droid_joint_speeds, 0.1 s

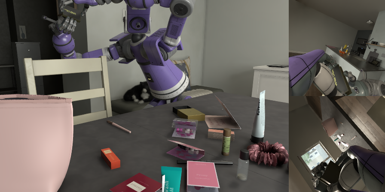R joints 103 37 -31 103 -58 53 -49, 524 -13 407, -12 79 60, 30 61 -74, 53, tips 15 13 125, 21 80 126, 4 81 125, -12 81 122. L joints 7 132 64 113 107 -23 80, 509 0 428, 10 -83 -54, -95 8 -30, 78, tips 15 -1 125, 21 -94 126, 4 -94 125, -12 -94 121. Torso joints 242. Camera 963 1039 268, -63 -74 -22, -76 65 0

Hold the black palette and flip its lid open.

[0.00, 0.00, 0.00, 0.01, 0.00, 0.00, 0.01, 0.61, 0.000, 0.000, 0.000, 0.000, 0.000, 0.000, 0.000, 0.000, 0.000, 0.000, 0.000, 0.000, -0.03, -0.10, 0.06, -0.01, 0.12, -0.09, -0.17, 0.34, 0.000, 0.000, 0.000, 0.000, 0.000, 0.000, 0.000, 0.000, 0.000, 0.000, 0.000, 0.000, 0.000]
